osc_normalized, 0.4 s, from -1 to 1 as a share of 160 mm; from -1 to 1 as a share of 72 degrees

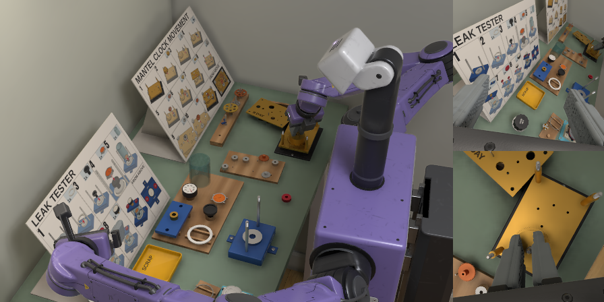R 269 -558 67, 23 -34 -91, -85 -53 -1, 14. L 563 193 343, 19 -85 -50, -94 -31 16, 94. Base. Camera 51 1129 1461, 19 -73 -66, -97 -24 0

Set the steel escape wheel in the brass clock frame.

[0.007, -0.004, 0.135, -0.001, 0.000, 0.004, 0.69, 0.000, 0.000, 0.000, 0.000, 0.000, 0.000, -1.00, 0.000, 0.000, 0.000]
